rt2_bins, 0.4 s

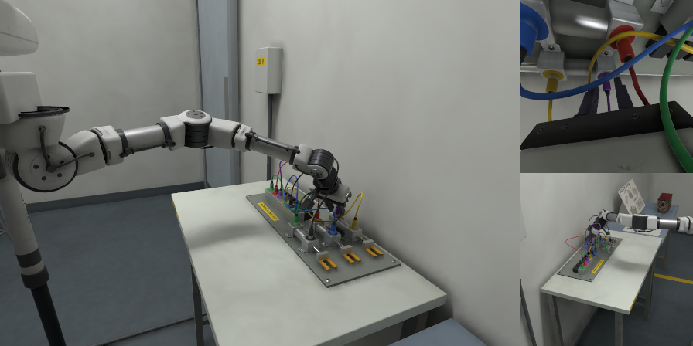R 988 -15 920, 52 25 -82, -42 91 0, 28. Base. Camera 431 -699 1335, 37 87 -33, 92 -38 1

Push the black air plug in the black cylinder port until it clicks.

0 125 127 135 128 128 115 189 128 128 128
